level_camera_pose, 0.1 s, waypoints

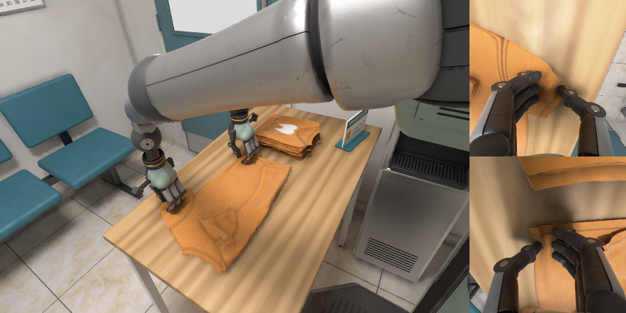R -19 599 781, 1 100 -2, 84 -2 -55, 14, tips 0 -19 145, 23 16 146, 0 13 147, -23 13 147. L -253 598 578, 2 100 -1, -83 2 56, 27, tips 0 24 145, 23 -19 147, 0 -20 146, -23 -21 146. Base. Camera 618, -5 61 79, 100 8 0
R495650445501600498584498445014t500500500i500500500m500500500r500500500 L437650394502600499417502556027t500500500i500500500m500500500r500500500 B500500500

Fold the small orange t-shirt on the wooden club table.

R497651444502600499584498445000t500507500i500492500m500491500r500491500 L439650393503600499418503557016t500495500i500508500m500506500r500506500
